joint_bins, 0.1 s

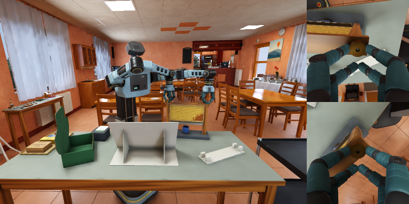R joints 117 -6 -106 88 -62 75 96, 367 113 303, 0 0 -100, -98 19 0, 22, tips 19 -19 130, 19 20 131, -19 7 127, -19 -7 127. L joints 98 24 -97 42 -82 92 55, 632 258 303, 0 0 -100, 79 61 0, 22, tips 18 19 131, 19 -20 131, -19 -6 127, -19 8 127. Torso joints 810. Base. Camera 1137 -830 590, -69 68 -24, 70 71 -2

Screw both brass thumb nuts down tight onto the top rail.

128 128 128 128 128 128 128 18 128 128 128 128 128 128 128 128 128 128 128 128 128 132 129 135 127 128 104 16 128 128 128 128 128 128 128 128 128 128 128 128 128 128 128 128
